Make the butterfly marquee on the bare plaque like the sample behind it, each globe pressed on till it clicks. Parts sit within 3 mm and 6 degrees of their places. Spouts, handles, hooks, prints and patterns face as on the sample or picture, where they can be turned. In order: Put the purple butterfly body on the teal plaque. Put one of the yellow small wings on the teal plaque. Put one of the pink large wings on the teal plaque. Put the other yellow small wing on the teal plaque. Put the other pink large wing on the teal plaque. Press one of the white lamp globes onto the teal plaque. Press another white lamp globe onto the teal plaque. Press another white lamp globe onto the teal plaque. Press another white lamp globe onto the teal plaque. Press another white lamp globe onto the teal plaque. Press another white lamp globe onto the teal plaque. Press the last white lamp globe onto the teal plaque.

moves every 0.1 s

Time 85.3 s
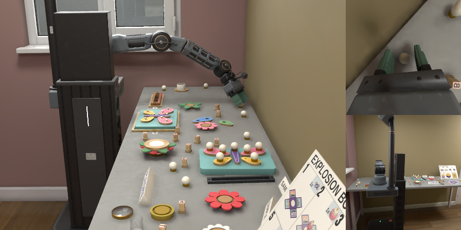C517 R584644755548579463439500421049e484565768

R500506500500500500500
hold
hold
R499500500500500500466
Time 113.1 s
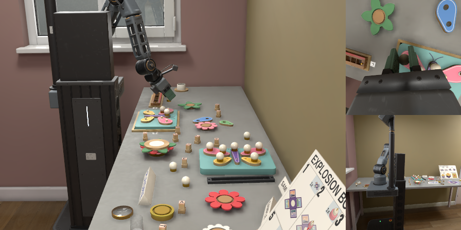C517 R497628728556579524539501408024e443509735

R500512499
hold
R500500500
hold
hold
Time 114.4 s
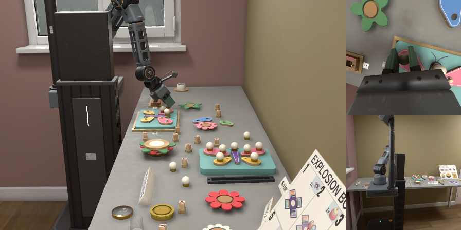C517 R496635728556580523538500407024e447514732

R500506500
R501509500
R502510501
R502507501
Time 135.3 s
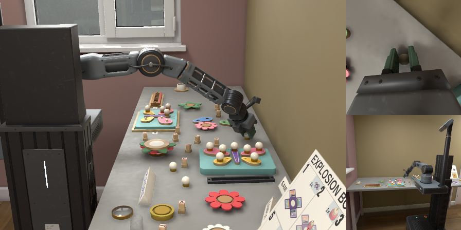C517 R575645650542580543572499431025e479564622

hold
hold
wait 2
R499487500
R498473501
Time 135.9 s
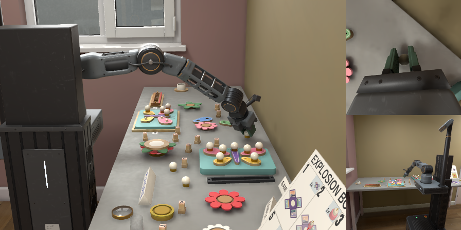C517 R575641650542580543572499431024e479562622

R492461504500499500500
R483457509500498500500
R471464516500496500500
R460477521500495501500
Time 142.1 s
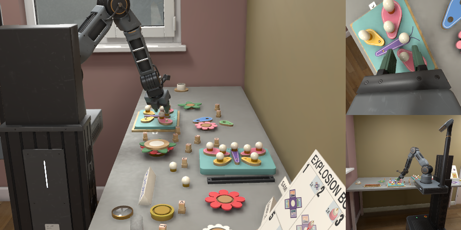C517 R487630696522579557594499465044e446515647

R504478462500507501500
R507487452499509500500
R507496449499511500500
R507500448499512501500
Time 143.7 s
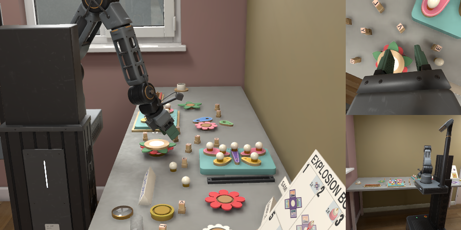C517 R498628603548584526547501412049e442507603

R507508447499510501500
R507511448499507501500
R506513452499505500500
R505512464499503500500
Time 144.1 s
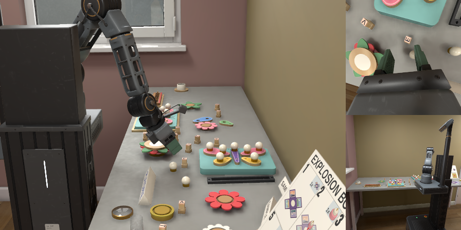C517 R500633581550584521538501407049e444512591

R503509476
R502505488
hold
hold
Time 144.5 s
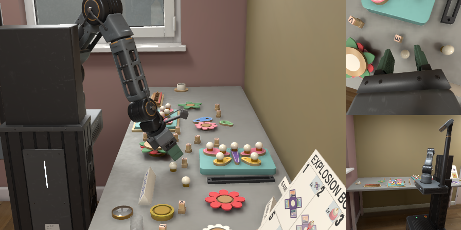C517 R501635576550584520538500407049e445515587

hold
hold
R502512500
R504523501
R504524501
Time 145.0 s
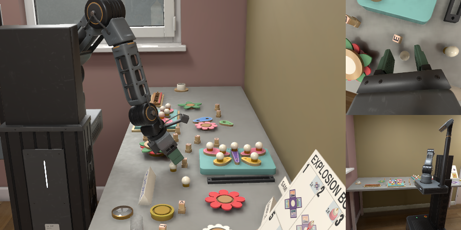C517 R501640577550584520537500407049e449519585

R501519500500500499500
R499510500
R500503500
hold
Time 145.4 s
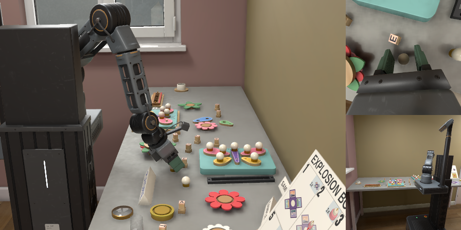C517 R502645577550584520538500407049e451523583

R500500500500500500466
hold
hold
hold
hold
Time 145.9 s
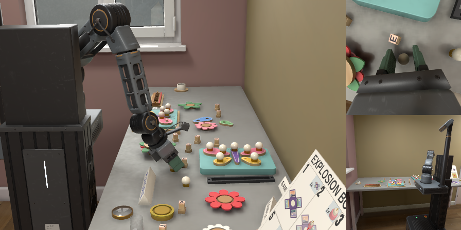C517 R502645577550584520538500407038e451523583

hold
hold
hold
hold
hold
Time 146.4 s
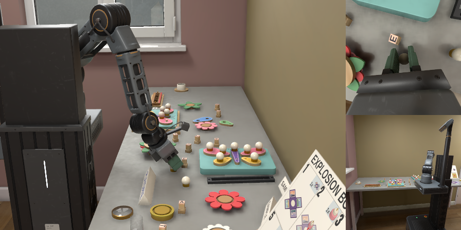C517 R502645577550584520538500407024e451523583

R500487500499500498500
R500474501498500497500
R498463508497501497500
R495459517
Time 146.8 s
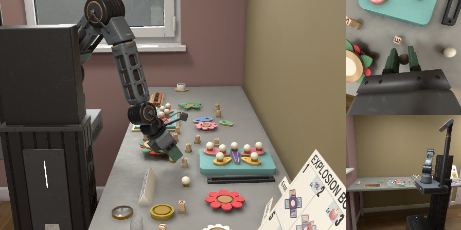C517 R501635578553583518537496407024e446515588

R491466531500502503500
R487479542501504507500
R486491548502504509500
R485499550502504511500
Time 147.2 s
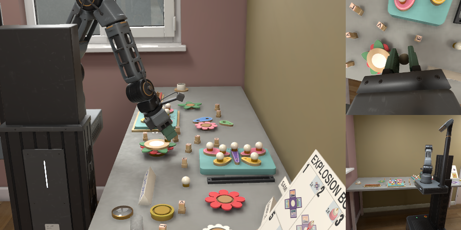C517 R497624595547587516532500405024e437505602

R484502550501503511500
R484502550500503509500
R484502549498503508500
R485502549497502506500
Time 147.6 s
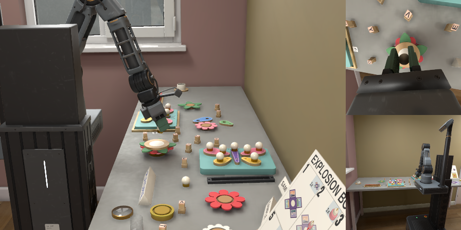C517 R490625617535593512527503404024e435502614

R485502549497502504500
R485501549497502502500
R486500549496502500500
R486501549497501498500
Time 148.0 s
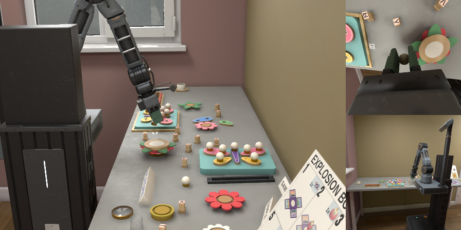C517 R484625640532595505524497403024e432501626

R487501549498501496500
R488501550500501494500
R488500551502502493500
R488500551503502493500
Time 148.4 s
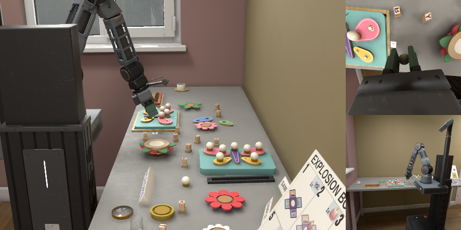C517 R479625659539592503522494403024e429502638

R488500551504502492500
R488500550506502492500
R489503549507501493500
R490507544506501494500
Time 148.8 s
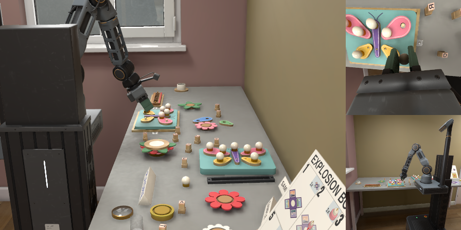C517 R473626685551585509519499402024e426506651

R494513528
R497517510499500500500
R500512501
hold
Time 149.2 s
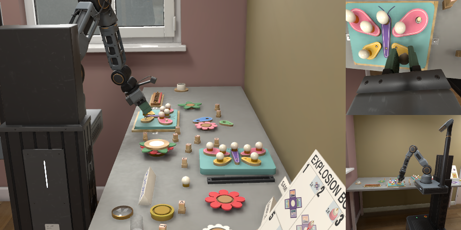C517 R471632693554584510518500402024e427511659

hold
hold
hold
hold
R500502500500501500500
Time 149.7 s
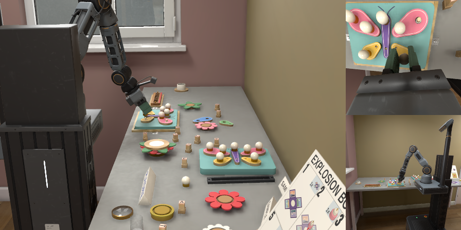C517 R471632692553584510518500402024e427511659

R499504501
R499504501
R500504501
R501505500
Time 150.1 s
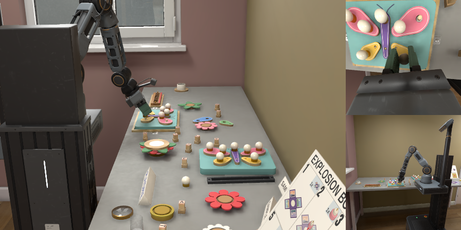C517 R471634693554584509517500401024e428512660

R500506500
R500506500
R500506500
R501507500500500501500
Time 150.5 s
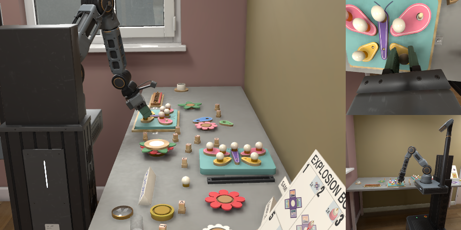C517 R471637693554584509517500401024e429514662

R501508500
R501510500
R502511500
R502512500
R502513500
hold
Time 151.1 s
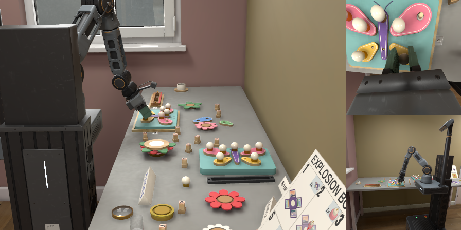C517 R471637693554584510517501402024e429515663

R502514500
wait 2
R501506500
R500499500
R500497500
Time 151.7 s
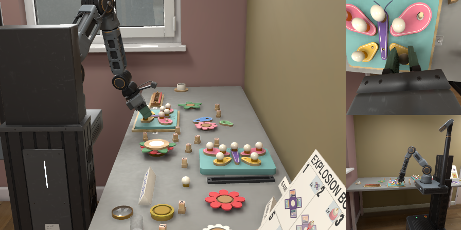C517 R471637693553584509517500401024e429515662

hold
hold
hold
R500500500500500500513
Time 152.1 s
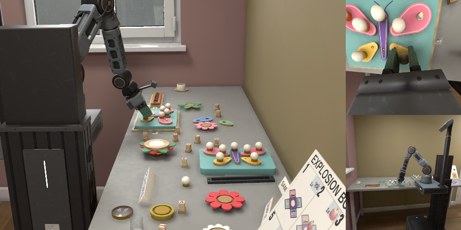C517 R471637693553584509517500401024e429514662

R500501500
R500501500
hold
hold
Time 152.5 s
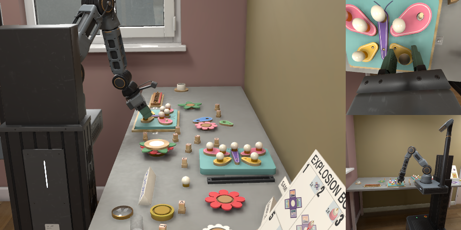C517 R471637693553584509517500401037e429514662

hold
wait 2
R500489499
R501477495500501500513
R504473481500504500500
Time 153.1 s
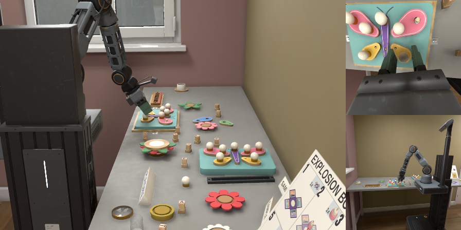C517 R471630691553584509516500401037e427511658

R509477466500507500500
R513486456500510499500
R514495451499512499500
R514500450499513500500
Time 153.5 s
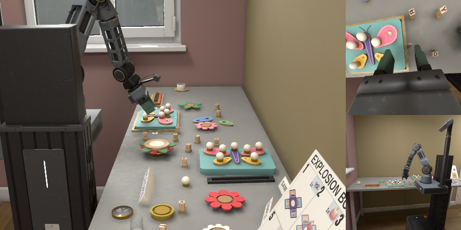C517 R477625671554584500500500400050e427505647

R514501449500513500500
R513501448500513499500
R513501449499514499500
R513502449499515500500
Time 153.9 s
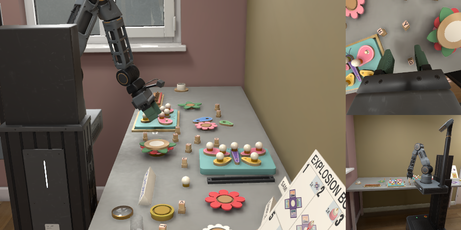C517 R482625651554584490482500402050e431503638

R514502449500515500500
R514502449500515499500
R513501449499515499500
R513501449499515500500
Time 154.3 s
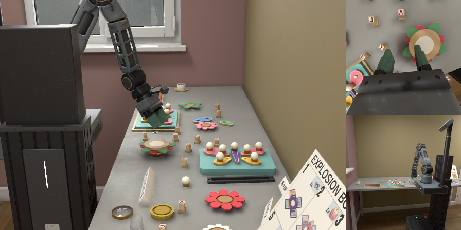C517 R489626625550584477458500409050e436503629

R514501449499515500500
R514502450499515499500
R514502450499515499500
R514501449499515500500
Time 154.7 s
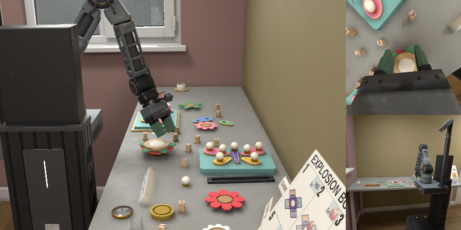C517 R494626602544583466439500421050e441505619

R514501449499515500500
R514501449499514499500
R514501450499514499500
R514502450500514500500
